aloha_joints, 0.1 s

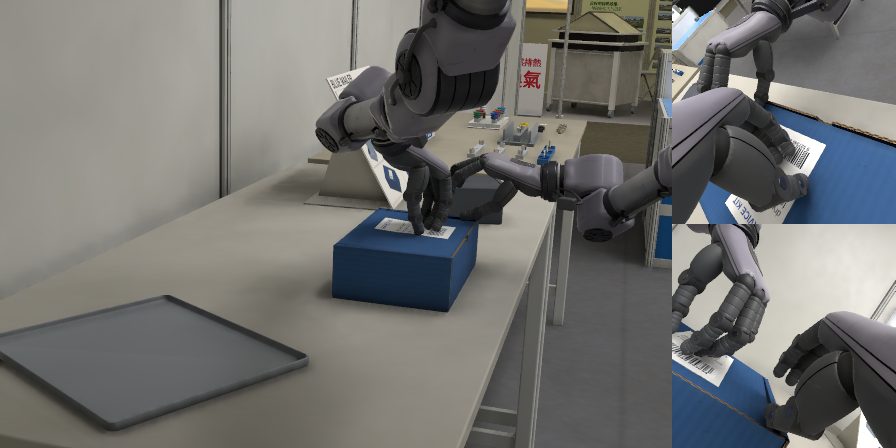R joints 21 5 35 -63 53 51, 602 -138 924, 53 51 -67, 49 47 74, 28, tips 15 27 124, 22 69 126, 5 69 126, -13 70 122, -33 70 109. L joints 33 -10 42 -151 68 98, 551 -35 913, -1 0 -100, -21 98 0, 22, tips 21 -29 125, 22 -66 125, 5 -66 125, -13 -67 122, -32 -68 109. Torso joints 617. Base. Camera -548 759 1242, 84 -49 -24, -49 -87 3
[0.584, -0.173, 0.735, -2.627, 1.179, 1.707, 0.23, 0.021, -0.029, 0.125, 0.022, -0.066, 0.125, 0.005, -0.066, 0.125, -0.013, -0.067, 0.122, -0.032, -0.068, 0.109, 0.358, 0.079, 0.613, -1.103, 0.927, 0.882, 0.29, 0.015, 0.027, 0.124, 0.022, 0.069, 0.126, 0.005, 0.069, 0.126, -0.013, 0.070, 0.122, -0.033, 0.070, 0.109, 0.617, 0.000, 0.000, 0.000]

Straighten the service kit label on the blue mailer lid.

[0.584, -0.168, 0.722, -2.621, 1.165, 1.692, 0.30, 0.015, -0.022, 0.125, 0.022, -0.067, 0.125, 0.005, -0.066, 0.125, -0.012, -0.067, 0.122, -0.032, -0.068, 0.109, 0.354, 0.079, 0.606, -1.101, 0.926, 0.873, 0.51, 0.012, 0.005, 0.125, 0.022, 0.069, 0.126, 0.005, 0.069, 0.125, -0.013, 0.069, 0.122, -0.033, 0.070, 0.109, 0.616, 0.000, 0.000, 0.000]
